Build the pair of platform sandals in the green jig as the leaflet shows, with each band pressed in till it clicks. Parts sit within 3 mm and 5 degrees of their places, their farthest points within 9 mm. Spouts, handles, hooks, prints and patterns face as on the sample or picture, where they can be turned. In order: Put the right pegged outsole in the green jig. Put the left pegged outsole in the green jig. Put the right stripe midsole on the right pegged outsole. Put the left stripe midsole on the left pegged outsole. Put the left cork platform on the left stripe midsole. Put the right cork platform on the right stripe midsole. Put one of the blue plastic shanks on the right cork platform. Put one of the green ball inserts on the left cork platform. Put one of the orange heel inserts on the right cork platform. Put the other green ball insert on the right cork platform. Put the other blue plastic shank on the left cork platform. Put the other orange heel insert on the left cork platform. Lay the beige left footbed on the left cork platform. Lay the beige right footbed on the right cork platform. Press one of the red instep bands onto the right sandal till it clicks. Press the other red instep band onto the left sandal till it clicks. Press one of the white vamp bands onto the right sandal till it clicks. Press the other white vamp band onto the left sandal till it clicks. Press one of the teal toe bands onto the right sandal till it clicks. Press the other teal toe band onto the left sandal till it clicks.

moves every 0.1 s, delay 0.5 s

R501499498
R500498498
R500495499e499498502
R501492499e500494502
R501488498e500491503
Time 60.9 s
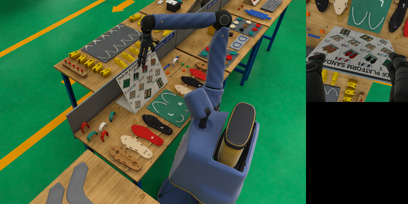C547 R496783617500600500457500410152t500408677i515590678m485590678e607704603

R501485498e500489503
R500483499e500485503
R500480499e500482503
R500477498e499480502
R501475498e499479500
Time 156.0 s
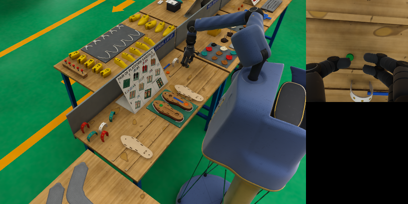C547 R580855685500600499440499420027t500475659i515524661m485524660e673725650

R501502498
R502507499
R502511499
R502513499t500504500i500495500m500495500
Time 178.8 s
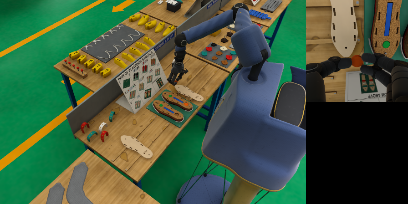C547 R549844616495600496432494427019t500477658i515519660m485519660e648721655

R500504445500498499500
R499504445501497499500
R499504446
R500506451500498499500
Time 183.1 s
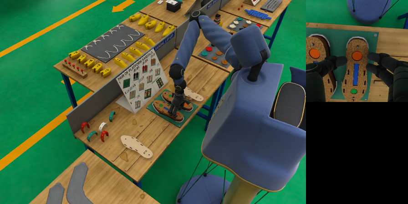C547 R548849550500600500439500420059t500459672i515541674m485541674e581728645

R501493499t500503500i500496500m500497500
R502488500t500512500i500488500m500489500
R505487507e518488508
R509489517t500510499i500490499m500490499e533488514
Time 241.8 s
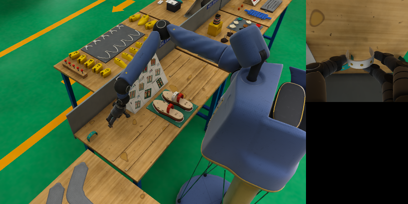C547 R445844530470594514439493421048t500465675i515550679m485521675e522718598

R548496519499503499500e532499529
R548496520499503499500i500460490m500501501e534499529
R549497519t500527491i500457489m500498500e534499527
R548497519500502499500t500530489i500455487m500495499e535500526
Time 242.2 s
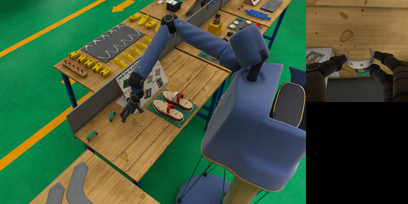C547 R466843539471595514436492423048t500464676i515549679m485521674e534716612

R548497518499503499500t500531489i500454487m500494498e538499526
R548496518499503499500i500453487m500495499
R548496519500503499500
R547496519500503499500m500497500
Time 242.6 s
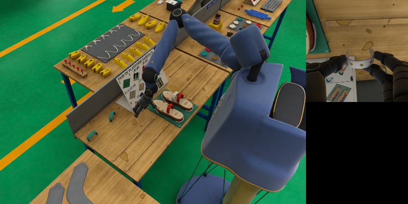C547 R487842548471595514433491426048t500464676i515549679m485521675e547714625

R546497518499502499500
R539499515499502499500e544503520
R531501512500502499500e534503514
R517504507e523506509
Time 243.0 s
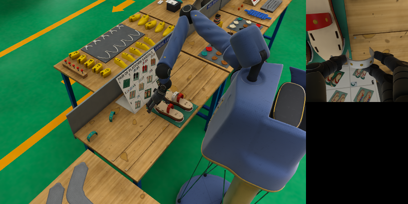C547 R509841557472595514430490429047t500465676i515549679m485519674e563713636

R506507503e513507505
R500504501
hold
hold
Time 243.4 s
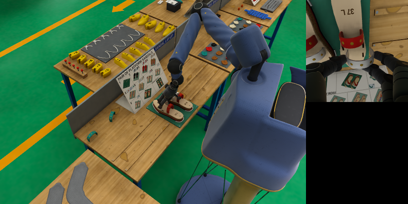C547 R527840565473595514428489431047t500465676i515549679m485519675e583715645

hold
R499500498499500498500
R497501497498500495500
R497502497
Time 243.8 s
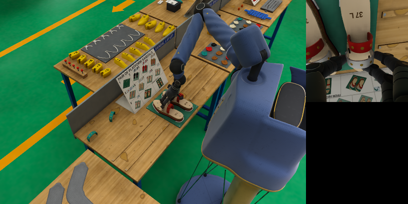C547 R530843567474596514428490432047t500465676i515549679m485519675e587716647

R499505498499499498500
R501508498
R501508499
R501505499
hold
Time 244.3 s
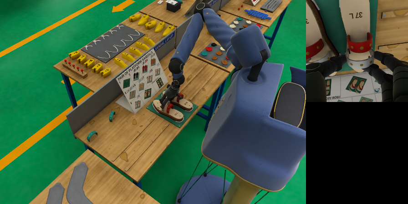C547 R530843567477597512427492432047t500465676i515549679m485519675e586716647

R500499498
hold
hold
R500503499
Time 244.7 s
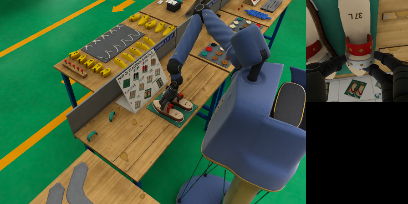C547 R529847566479597511428492431047t500465676i515549679m485519675e586718647

R501508499
R501511499
R500514499t500532488i500459491m500492496
R500514499
hold
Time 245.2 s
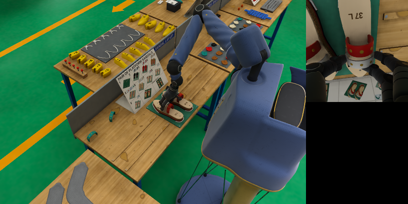C547 R529848566479597511428492431047t500465676i515549678m485519675e586719647

hold
hold
R500508498
R501503498
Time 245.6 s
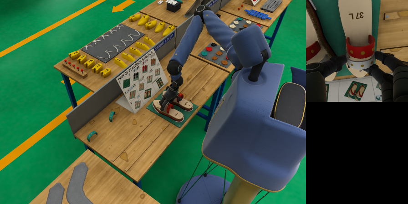C547 R530848567479597511428492431045t500466674i515551678m485517674e587720647

R501498498e497496500
R501495498e497494500
R501494498e500497501
hold
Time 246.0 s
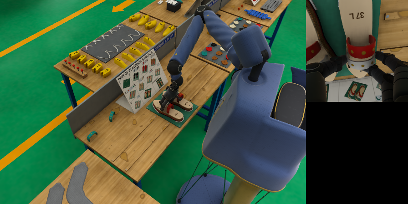C547 R530848567479597511428492431045t500467674i515551678m485516673e588720647

hold
hold
hold
R500500500t500523493i500467495m500496499
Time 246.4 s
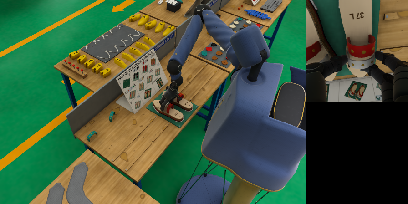C547 R530848567479597511428492431044t500467674i515552678m485516673e587719647

R500501501t500508498i500488499m500499499
Rt500499500i500501500m500501500
Rt500498500i500502500m500502500
R500500499t500497500i500503500m500503500
R500499498t500496500i500503500m500504500
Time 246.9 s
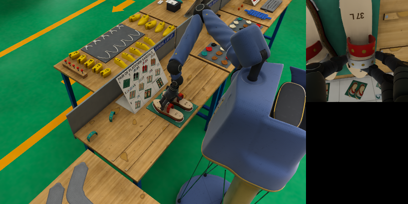C547 R530847567479597511428492431044t500467674i515552678m485516673e587718647

R499494497501500500500t500484501i500512500m500527504
R499488496t500492501i500505500m500529504
R499480494t500487501i500510499m500530503
R497475492500499499500t500492501i500504499m500516501
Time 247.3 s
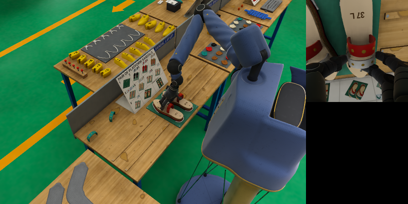C547 R530847567479597511428492431048t500465675i515554678m485517673e588719647

R484477489500497498500t500492501i500501500
R470484485500496497500i500496500e472485487
R459493482500495497500i500494500e464490483
R453498480500493496500i500493500e463496482
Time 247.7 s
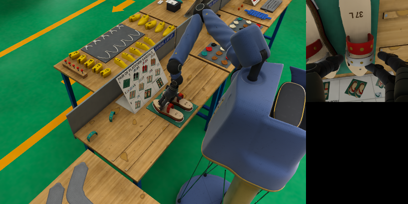C547 R529845567479597512428492431073t500454676i515562679m485537677e586717647

R452500481499493496500i500493500e465500481
R453500481499494497500i500493500e467502481
R453500481499493498500e469502481
R452501481499493497500e468503479
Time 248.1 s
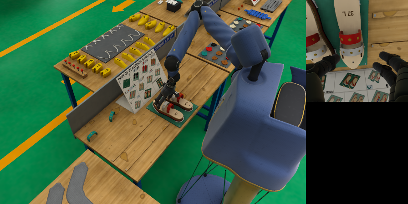C547 R523836562481598511430494429090t500446677i515564678m485553678e578710643

R451500482499493497500e469503478
R450500483499493498500e469503475
R450501484499493498500e471504476
R450500486499493498500e471504474
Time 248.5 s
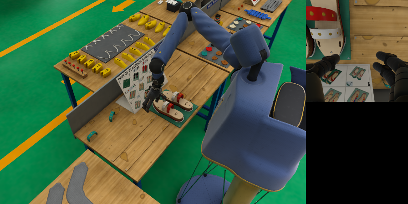C547 R501837554486599508437497422087t500445677i515556678m485553678e561708633

R450500490499494498500e474504476
R450501494499494498500e474505474
R450501501499493498500e477506476
R451501507499493498500e480506478
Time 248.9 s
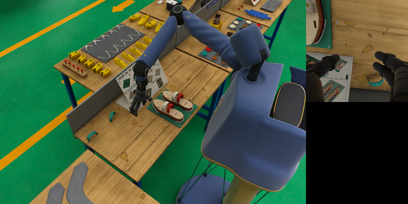C547 R480837547491599505446499416086t500445677i515554678m485553678e545708622

R456503512499495498500e482506479
R462506513499496499500e484509481
R473512510499497500500e488512486
R483516506500498500500
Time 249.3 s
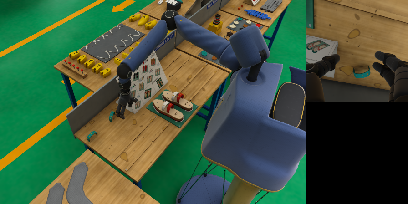C547 R457838543495600502455500411086t500445677i515554678m485553678e532709610

R492517502
R498513500
R501506500
hold
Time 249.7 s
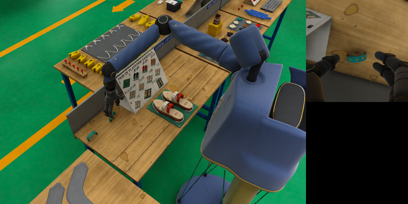C547 R437840547499600500463499407086t500445677i515554678m485553678e524712600

hold
hold
R500504499
R500510499500499500500
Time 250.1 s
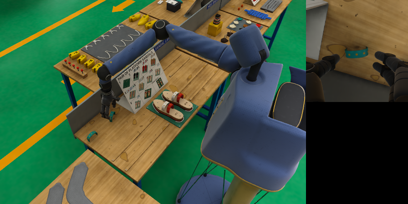C547 R432847549500600499464499407086t500445677i515554678m485553678e521716597

R500515499
R500515499501500500500t500504500i500496500m500495501
R500513498t500511500i500488500m500488501
R500510498t500511500i500488500m500488500
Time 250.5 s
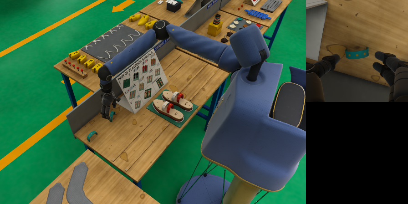C547 R432848549500600499464499407086t500445677i515554678m485553678e521717597

R501505498t500512500i500488500m500488500
Rt500505499i500496500m500497499
Rt500518496i500486498m500489498
Rt500531491i500475495m500481495
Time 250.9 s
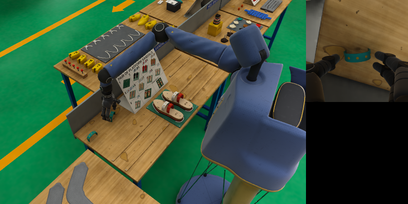C547 R432854550500600500465500406084t500446677i515553678m485552678e520721596

R500500499t500534489i500471493m500478494
Rt500535489i500464492m500481495
R500499498t500532490i500459491
R500494498t500530491
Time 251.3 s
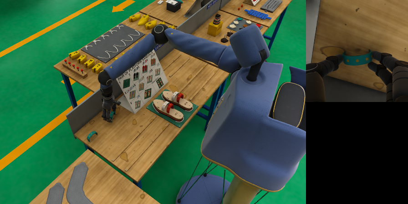C547 R432857549500600500465500406065t500454677i515545678m485539678e519723595

R501487498t500527492i500461492m500500501
R506476497t500524494i500463493m500503502e503484505
R514469495500501500500t500522494i500464493m500504502e507479509
R527471492500503500500t500520495i500466494m500504501
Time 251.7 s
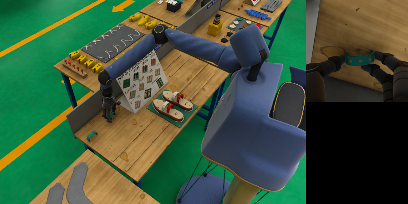C547 R432857550500600500465500406049t500462675i515550678m485518672e519723595

R539478490500504500500t500518495i500467494m500504501
R547487489499504499500t500517496m500504501
R550494490499505499500i500464493e522499526
R552499496499505499500e523500525
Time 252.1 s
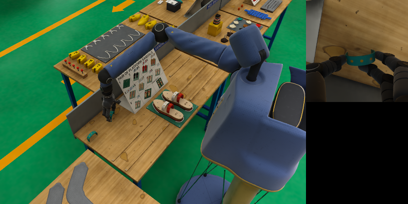C547 R433852549500600500465500406047t500464675i515552679m485514672e520719597

R552500504499505499500t500519495i500464493m500499500e528502529
R551500512499506498500e531504530
R549499518499506498500e535503532
R548499522499506499500e540503534
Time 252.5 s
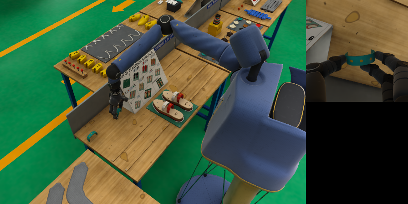C547 R448842545499600500460499408050t500463676i515552679m485519674e529713607

R546499525499506499500e542500533
R544500528499506499500t500519495i500465493m500501500e543502530
R541499529499506499500e545501529
R540498530499506499500
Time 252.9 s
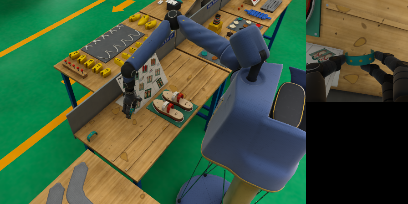C547 R471842547499600499453498412050t500462676i515551679m485519674e541712619

R540498531499506499500t500522494i500462492m500498500
R541499532499506499500t500529491i500457490m500493498
R540499532499505499500t500530490i500457489m500493497e551501520
R540499531500505499500t500531489i500455488m500493497e551499518
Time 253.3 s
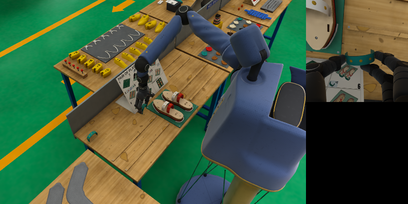C547 R491842559499600497445497417050t500462676i515551679m485519674e559713633

R540498531500506499500t500531490e555502517
R540498532499506499500e557504514
R538499530499506499500e556503512
R533501526500505499500
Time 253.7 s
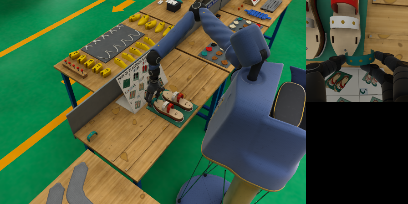C547 R509842573499600495437496422049t500462676i515551679m485518674e582714645

R527503520500504499500
R517506511
R508507504
R502504500
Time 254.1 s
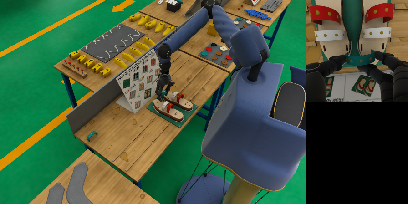C547 R527842587499600494431495428045t500463676i515551679m485511671e606714652

R500500499
hold
hold
R501499499502501500500
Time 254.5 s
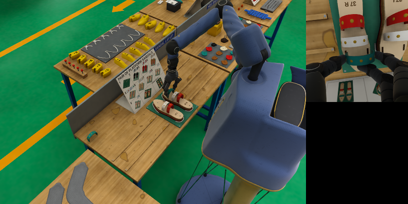C547 R539844597499600493427495432045t500463676i515551679m485511671e623716655

R500501500503501501500
R500504499503501501500
R501506499
R501507499
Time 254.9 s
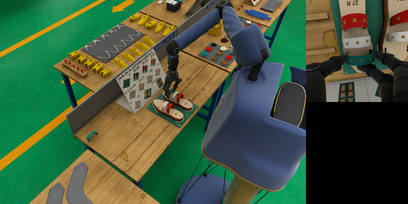C547 R539845597500600494427496432045t500463676i515551679m485511671e623716655

R501507499
R500504498
hold
hold
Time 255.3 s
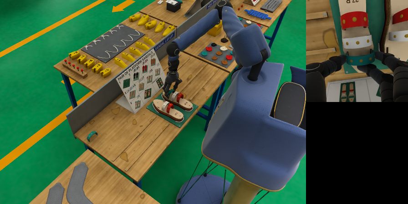C547 R539847598499600497426497433045t500463676i515551679m485511671e622717655

R501498499
hold
hold
R500503499
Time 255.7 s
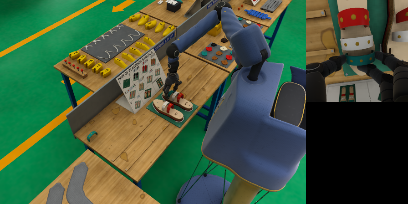C547 R539850598499600497426497433045t500463676i515551679m485511671e621719655

R501508499
R501510499e499503500
R501513499t500533488i500458491m500500501
R501513499
hold
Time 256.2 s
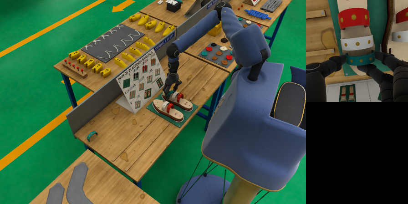C547 R539850598499600497426497433045t500463676i515551679m485511671e621719655

hold
hold
R501507498
R501502498
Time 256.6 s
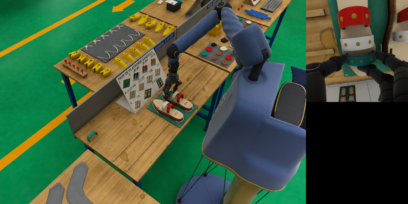C547 R539851598499600497426497433045t500464675i515552678m485511671e621718655

R501498499
R501495499
R501494499
hold
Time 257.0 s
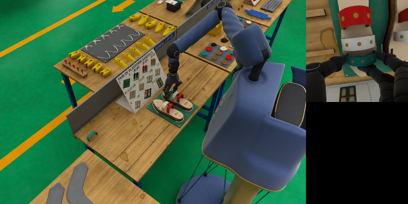C547 R540851598499600496426496433044t500466674i515554678m485511672e622719655

R501497498
hold
hold
R500500498t500521493i500465495
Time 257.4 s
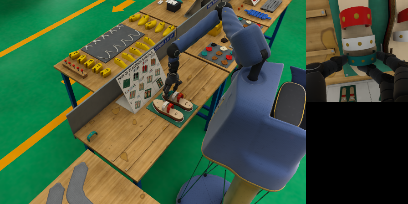C547 R540850598499600496426497433043t500467675i515555678m485511672e622719655

R500502497t500507498i500487500
Rt500499500i500501500m500501500
Rt500498500i500502500m500502500
Rt500498500i500503500m500504500
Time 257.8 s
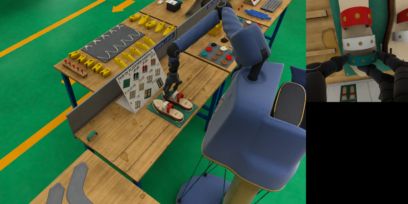C547 R540850598499600497426497433043t500468674i515555678m485511672e622718655

R501498499t500497500i500504500m500505501
R499493498t500484501i500512500m500525505
R497486496t500490501i500504500m500525505
R494478495t500486501i500510499m500531504
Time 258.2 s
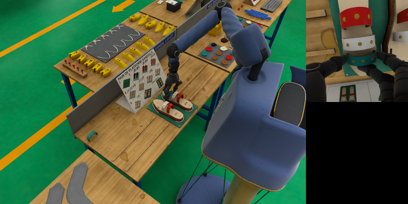C547 R540850598499600497426497433046t500465675i515557679m485511672e622718655

R490473492t500492501i500505500m500521502e492485498
R478477484i500503500m500514501
R465484476i500497499m500507500
R457492471i500494500
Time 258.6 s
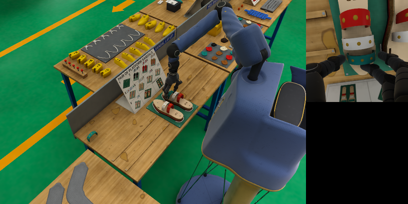C547 R540849598499600497426497433066t500456676i515564679m485525675e622718655

R455497469t500499500i500493500m500502500e442496485
R456499468i500493500
R456499468501499500500i500493500
R456499468i500493500
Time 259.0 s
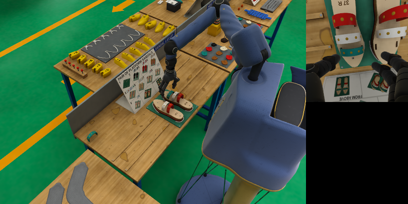C547 R532839593498600497426497433091t500446677i515569679m485551678e616713654

R455499468i500493500e451502478
R455499469e453501476
R455499468e454502474
R455499468i500499500e457503474
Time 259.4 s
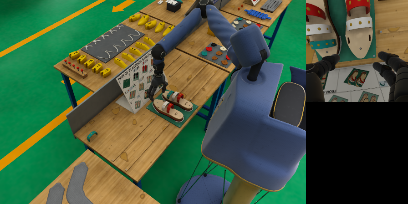C547 R512838580499600498426498433089t500445677i515561678m485553678e591710648

R455500469e457505470
R455499469
R455498468501500501500
R455498468
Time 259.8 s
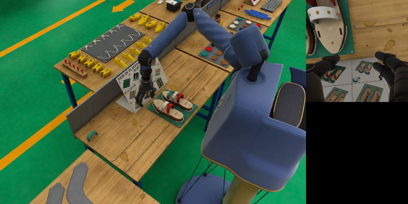C547 R492838566500600498426499433086t500445677i515554678m485553678e567711637

R455499468e463504465
R455499469e464503462
R455499469500499501500e466504461
R456500468e468507460
